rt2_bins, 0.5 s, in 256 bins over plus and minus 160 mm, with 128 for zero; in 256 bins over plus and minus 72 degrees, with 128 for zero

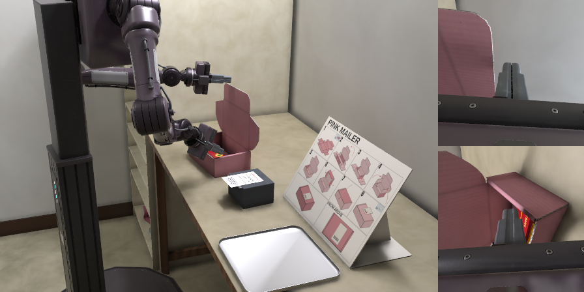R 377 -107 102, 79 21 -58, -56 -15 -82, 0. L 485 35 310, 95 -28 -11, 11 -2 99, 0. Base. Camera -399 -1618 827, 42 82 -38, 89 -46 0

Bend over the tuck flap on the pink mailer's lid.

0 128 128 128 128 128 128 252 140 114 125 129 127 128 244 128 128 128
